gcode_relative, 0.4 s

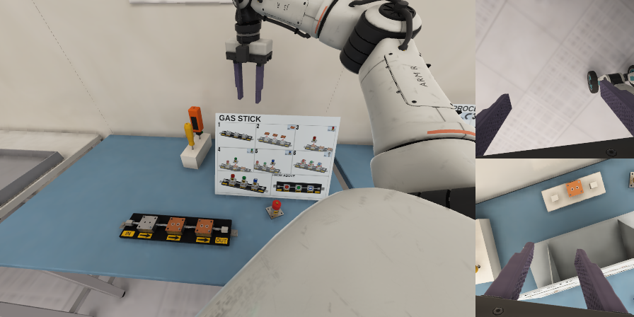R 530 -458 1163, 4 -13 -99, -95 -31 0, 59. L 329 501 1210, 0 0 -100, 0 -100 0, 128. Base. Head -41 41. Camera 133 -55 1369, 56 -50 -66, -66 -75 0

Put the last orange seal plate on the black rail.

T1 G91 G1 X13.3 Y-65.7 Z-66.8 A0.2 B0.0 C12.8 S59.1
